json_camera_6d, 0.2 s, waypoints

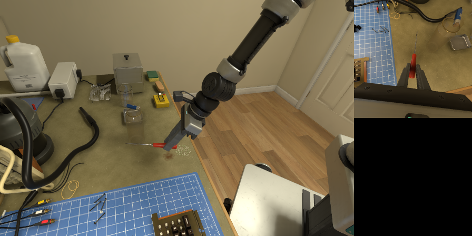R -32 92 659, -53 65 54, 3 -63 78, 21. Camera 582, 7 -77 -63
{"arm": {"position": [-0.032, 0.092, 0.659], "rotation": [-0.845, -0.432, -0.316, 0.031, -0.629, 0.777], "gripper": 0.021}}

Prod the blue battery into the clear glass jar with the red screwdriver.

{"arm": {"position": [0.002, 0.046, 0.634], "rotation": [-0.850, -0.441, -0.290, 0.061, -0.628, 0.776], "gripper": 0.000}}
